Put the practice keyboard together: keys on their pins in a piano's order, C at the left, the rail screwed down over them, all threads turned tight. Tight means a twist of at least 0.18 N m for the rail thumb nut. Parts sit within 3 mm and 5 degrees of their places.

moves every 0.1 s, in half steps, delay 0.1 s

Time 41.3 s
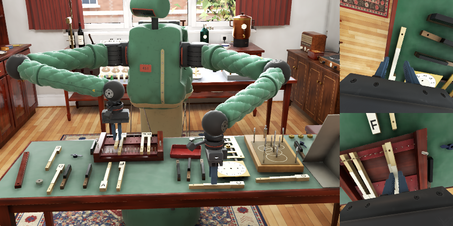C520 R441660598500600500400500495011e327589649 L537669526500600500497500600040e614594625

R498512501e506502495
R498514501
R498514501
R498498501
hold
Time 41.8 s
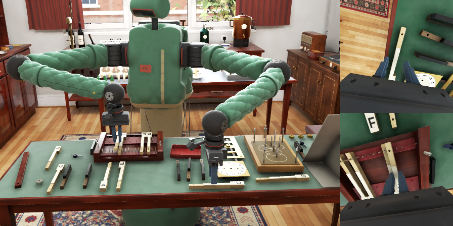C520 R441663598500600501400500496011e327590648 L537669526500600500497500600040e614594625

hold
hold
hold
hold
R498498501
R499496503503500501500
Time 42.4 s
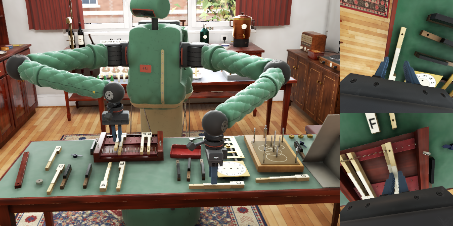C520 R441662598500600500400500495011e327590648 L537669526500600500497500600040e614594625

R499494503504500500500
R499492503507500501500 L499500503
R499490503509500500500
R499490503509500500500
R498492501509502500500
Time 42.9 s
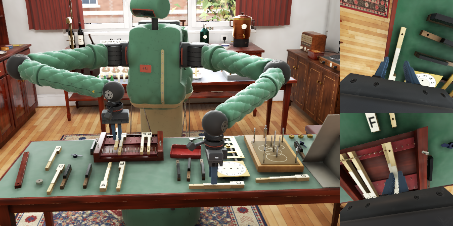C520 R441660598500600506400500495011e328589648 L537669526500600500497500600040e614594625

hold
hold
R499500503
R499502503
R499504503
R497508504
